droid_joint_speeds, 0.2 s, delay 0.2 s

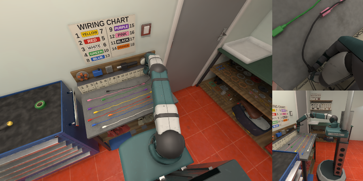R joints 17 76 42 50 -120, 739 -244 51, 29 -63 -72, -6 74 -67, 1, tips 15 36 124, 16 58 125, 7 45 63. Torso joints 705. Base. Camera 10 149 828, 57 -19 -80, -32 -95 0

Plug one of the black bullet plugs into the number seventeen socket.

[0.00, -0.41, 0.94, -0.97, -0.37, 1.00, 0.000, 0.000, 0.000, 0.000, -0.006, 0.001, 0.000, 0.000, 0.000, -0.001, 0.000, 0.000, 0.00]
